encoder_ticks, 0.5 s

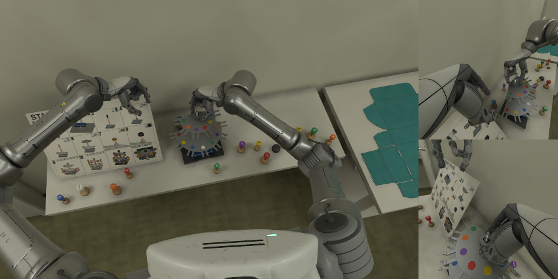R joints 37 31 -30 105 58 -73 27, 640 -70 205, -23 35 -91, 85 53 -1, 16, tips 15 28 134, 17 72 136, 7 48 68, -11 46 60. L joints 64 57 -57 105 95 -52 24, 650 107 319, -30 -34 -89, -76 64 1, 21, tips 14 -25 134, 16 -77 135, 7 -47 80, -11 -44 71. Torso joints 812. Base. Camera 81 28 1144, 43 -11 -90, -25 -97 0
2465,2398,1702,3246,2704,1222,2353,16,15,28,134,17,72,136,7,48,68,-11,46,60,2778,2700,1401,3238,3130,1457,2316,21,14,-25,134,16,-77,135,7,-47,80,-11,-44,71,812,0,0,2048

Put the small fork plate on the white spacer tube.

2484,2406,1712,3265,2718,1197,2375,26,14,22,135,16,81,135,7,47,78,-11,44,69,2778,2700,1401,3238,3130,1457,2316,21,14,-25,134,16,-77,135,7,-47,80,-11,-44,71,812,0,0,2048
